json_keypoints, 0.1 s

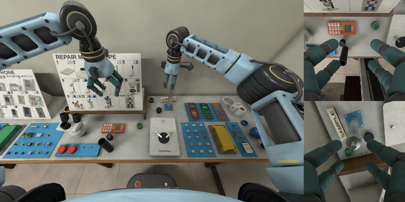R 555 -96 1009, 0 0 -100, -97 25 0, 35, tips 19 -25 131, 19 25 131, -19 25 131, -19 -25 131. L 423 168 1087, 0 0 -100, 0 -100 0, 45, tips 19 31 131, 19 -30 131, -19 -30 131, -19 30 131. Base. Head 0 50. Camera 131 0 1369, 64 0 -77, 0 -100 0
{"right": {"points": [554.1, -96.4, 1128.6, 580.9, -103.1, 1008.7, 528.1, -89.3, 1008.6], "thumb": [18.7, -25.4, 131.3], "index": [18.6, 25.4, 130.9], "middle": [-18.6, 24.7, 130.6], "ring": [-18.6, -25.2, 130.8]}, "left": {"points": [423.5, 168.4, 1207.3, 423.2, 136.0, 1087.2, 423.2, 200.8, 1087.3], "thumb": [18.6, 30.6, 131.0], "index": [18.6, -30.4, 130.6], "middle": [-18.6, -30.4, 130.6], "ring": [-18.6, 30.4, 131.1]}, "base": [0.0, 0.0, 0.000], "head": [-0.001, 0.872]}

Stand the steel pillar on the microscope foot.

{"right": {"points": [554.2, -96.9, 1113.0, 581.2, -103.6, 993.2, 528.4, -89.8, 992.9], "index": [18.6, 25.3, 130.8], "middle": [-18.6, 25.1, 130.4], "ring": [-18.6, -24.9, 130.6]}, "left": {"points": [423.2, 168.7, 1207.3, 423.0, 136.2, 1087.3, 423.0, 201.0, 1087.3], "thumb": [18.6, 30.9, 130.8], "index": [18.6, -30.8, 130.7], "middle": [-18.6, -30.8, 130.7], "ring": [-18.6, 30.8, 130.7]}, "head": [-0.003, 0.871]}
